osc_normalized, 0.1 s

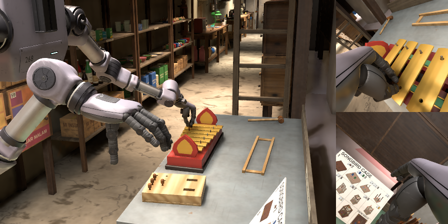R 522 -326 439, 36 1 -93, 92 14 36, 96, tips 15 -12 123, 26 105 124, 5 106 125, -16 106 122, -40 102 103. L 317 784 119, 2 1 -100, -48 -87 -2, 4, tips 14 -37 124, 21 -54 125, 5 -58 125, -12 -43 56, -28 -40 51. Base. Camera 805 -980 728, -31 91 -29, 95 31 -3

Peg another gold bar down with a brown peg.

[0.000, 0.000, 0.000, 0.000, 0.000, 0.000, -1.00, 0.000, 0.000, 0.000, 0.000, 0.000, 0.000, 0.000, 0.000, 0.000, 0.000, 0.000, 0.000, 0.000, 0.000, 0.000, -0.002, 0.000, -0.008, 0.000, 0.000, 0.000, 1.00, 0.000, 0.000, 0.000, 0.000, 0.000, 0.000, 0.000, 0.000, 0.000, 0.000, 0.000, 0.000, 0.000, 0.000, 0.000, 0.000, 0.000, 0.000]
